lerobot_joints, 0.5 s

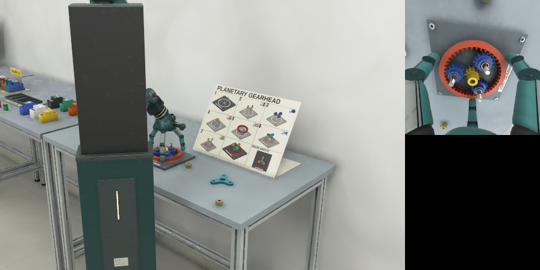R joints 35 -16 113 -27 -66 -137, 268 -185 36, 0 -1 -100, -29 96 -1, 138, tips 0 -78 153, 67 38 154, -67 38 154. Torso joints 822. Base. Camera -1507 -63 745, 93 -14 -34, -15 -99 1
{"j1.pos": 34.5, "j2.pos": -16.0, "j3.pos": 113.2, "j4.pos": -26.6, "j5.pos": -66.3, "j6.pos": -137.2, "grip.pos": 93, "thumb_x.pos": 0.0, "thumb_y.pos": -77.5, "thumb_z.pos": 153.4, "index_x.pos": 66.5, "index_y.pos": 38.4, "index_z.pos": 153.7, "middle_x.pos": -66.6, "middle_y.pos": 38.4, "middle_z.pos": 153.5, "t1.pos": 821.6, "forward.pos": 0.0, "left.pos": 0.0, "turn_left.pos": 0.0}

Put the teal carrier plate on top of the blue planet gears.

{"j1.pos": 35.1, "j2.pos": -15.1, "j3.pos": 124.0, "j4.pos": -24.1, "j5.pos": -76.8, "j6.pos": -143.0, "grip.pos": 100, "thumb_x.pos": 0.0, "thumb_y.pos": -84.0, "thumb_z.pos": 152.4, "index_x.pos": 71.8, "index_y.pos": 41.5, "index_z.pos": 153.2, "middle_x.pos": -72.3, "middle_y.pos": 41.6, "middle_z.pos": 153.0, "t1.pos": 821.6, "forward.pos": 0.0, "left.pos": 0.0, "turn_left.pos": 0.0}
